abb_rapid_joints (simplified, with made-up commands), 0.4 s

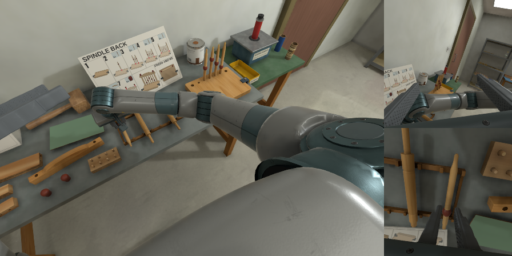R joints 52 12 -66 88 -148 91 63, 682 -10 55, 37 0 -93, 1 100 0, 27. L joints 27 17 3 144 -101 79 21, 477 65 456, 38 -92 -7, -82 -37 44, 128. Torso joints 773. Base. Camera 116 -37 706, 48 -30 -83, -53 -85 0
T_ROB_R: MoveAbsJ [51.9,12.1,-65.8,88.0,-148.2,90.6,62.6], v10, fine, tool0;
T_ROB_R: g_MoveTo 27.1;
T_ROB_L: MoveAbsJ [26.9,17.0,2.7,143.7,-100.9,79.0,21.0], v10, fine, tool0;
T_ROB_L: g_MoveTo 128.0;
Set_torso [772.6];
Set_base [0.0,0.0,0.0];

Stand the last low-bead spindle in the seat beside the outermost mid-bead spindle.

T_ROB_R: MoveAbsJ [50.1,12.0,-66.8,85.6,-149.8,87.1,62.3], v80, fine, tool0;
Set_base [0.0,0.1,0.0];
